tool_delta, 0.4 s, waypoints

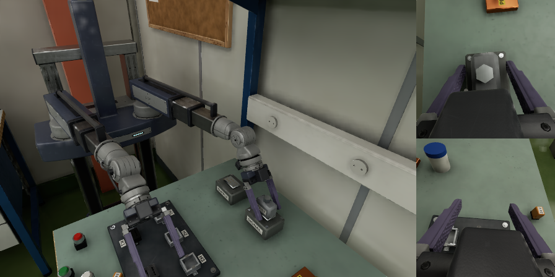R -107 520 333, 45 56 -70, -84 0 -54, 80. L 181 579 536, 32 81 -50, -84 0 -54, 68. Camera 653, 0 51 86, 100 1 0

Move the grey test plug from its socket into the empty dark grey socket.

R550500467500502500500 L534500452500502500500
